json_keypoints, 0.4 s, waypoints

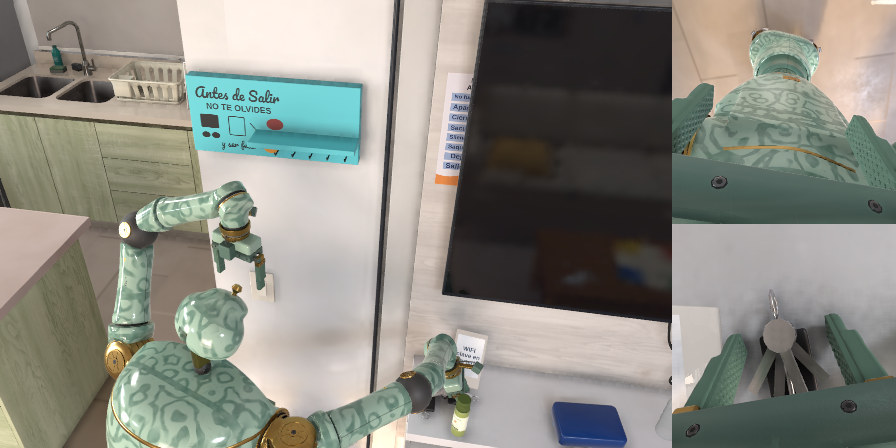R 647 -443 16, 17 -42 -89, -93 -36 0, 66. L 280 56 522, 0 0 -100, 0 -100 0, 110. Camera -525 -694 1404, 71 43 -56, 52 -85 1
{"right": {"points": [626.7, -392.5, 123.5, 687.0, -427.0, 16.6, 606.9, -458.3, 16.2]}, "left": {"points": [280.4, 55.6, 641.7, 280.3, -9.4, 521.7, 280.3, 120.6, 521.7]}}

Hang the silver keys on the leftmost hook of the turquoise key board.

{"right": {"points": [628.0, -394.0, 123.1, 682.9, -430.7, 16.2, 613.6, -457.8, 15.8]}, "left": {"points": [280.1, 55.6, 641.7, 280.1, -9.4, 521.7, 280.0, 120.6, 521.7]}}
